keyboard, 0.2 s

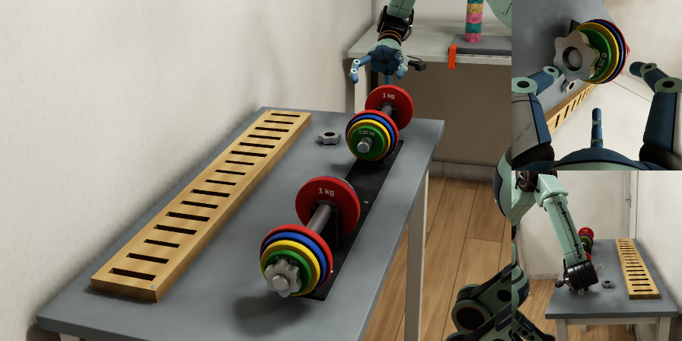R 264 523 1563, -28 39 -88, -28 -91 -32, 105, tips 0 -60 147, 53 30 146, -52 30 146. Base. Camera 635, -3 42 91, 100 6 0

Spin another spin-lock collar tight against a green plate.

> d22 f2 s11 z3 thumb 0 -2 0
